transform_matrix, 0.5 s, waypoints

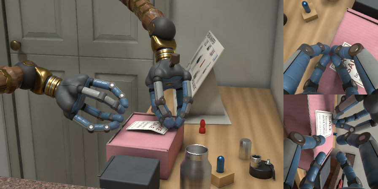R 640 -69 127, 94 3 -35, 27 -70 66, 42, tips 0 -30 179, 31 0 179, 0 31 179, -31 0 179. L 790 -32 103, 23 -54 -81, -43 -80 41, 10, tips 0 15 179, 15 0 179, 0 -15 179, -14 -1 179. Base. Camera 934 -1014 494, -22 93 -30, 97 23 0
right matrix: 0.222 0.267 0.938 0.640 0.714 -0.699 0.030 -0.069 0.664 0.663 -0.346 0.127; gripper: 0.042; thumb: 0.000 -0.030 0.179; index: 0.031 0.000 0.179; middle: 0.000 0.031 0.179; ring: -0.031 0.000 0.179
left matrix: 0.874 -0.430 0.226 0.790 -0.255 -0.802 -0.539 -0.032 0.413 0.414 -0.811 0.103; gripper: 0.010; thumb: 0.000 0.015 0.179; index: 0.015 0.000 0.179; middle: 0.000 -0.015 0.179; ring: -0.014 -0.001 0.179
base: 0.000 0.000 0.000

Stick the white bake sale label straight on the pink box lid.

right matrix: 0.222 0.268 0.937 0.641 0.714 -0.699 0.030 -0.069 0.663 0.663 -0.347 0.127; ring: -0.030 0.000 0.179
left matrix: 0.876 -0.427 0.223 0.790 -0.258 -0.806 -0.533 -0.030 0.407 0.409 -0.816 0.094; gripper: 0.026; middle: -0.007 -0.031 0.185; ring: -0.026 -0.009 0.185
